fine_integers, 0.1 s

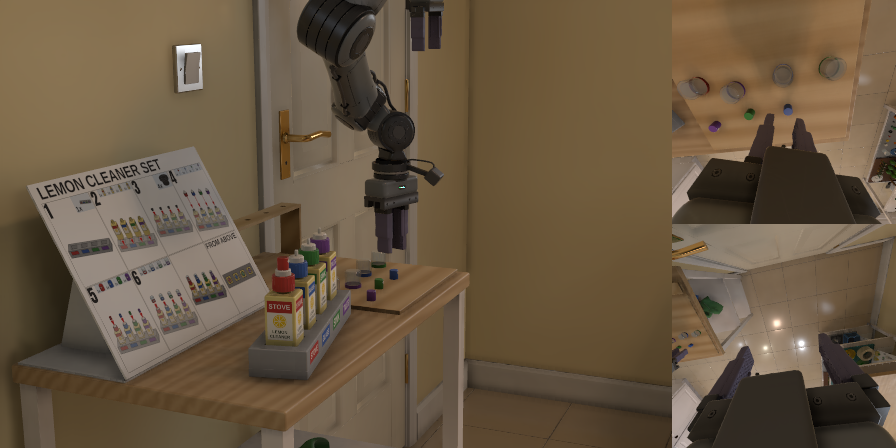R 348 -394 410, 0 0 -100, 0 -100 0, 94. L 217 137 75, -1 0 -100, -32 -95 0, 29. Base. Camera -477 1834 505, 42 -88 -21, -90 -43 -1
34835,-39416,40982,31396,-11,-6,9400,21697,13750,7473,-30995,5059,108,2860,0,0,0

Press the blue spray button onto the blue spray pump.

34844,-39404,40980,31412,-11,-1,9400,21679,13081,5573,-30989,5196,81,2860,-5,21,0
